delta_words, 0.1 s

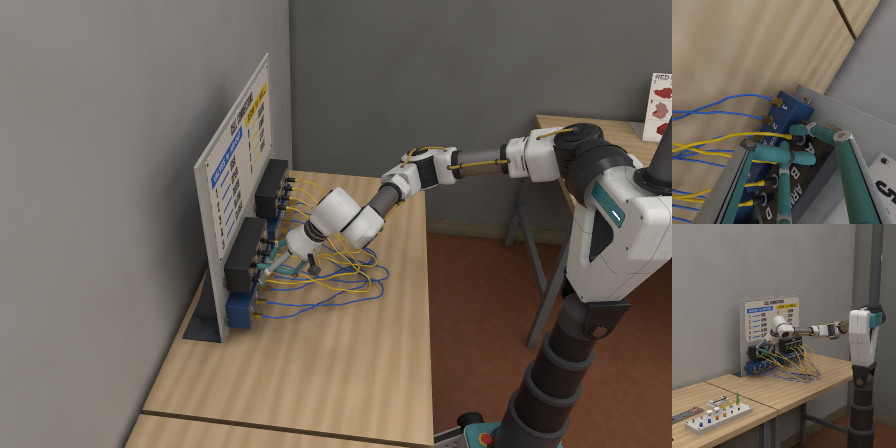R -140 901 935, -56 83 8, -82 -56 13, 35, tips 0 41 169, 13 8 200, -13 8 200. Base. Camera 1052, 2 61 79, 100 -3 0

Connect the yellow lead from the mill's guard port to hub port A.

R right 11 up 15 away 2 tipaway 0 close 25t500457526i500499500m500500500 B500500500
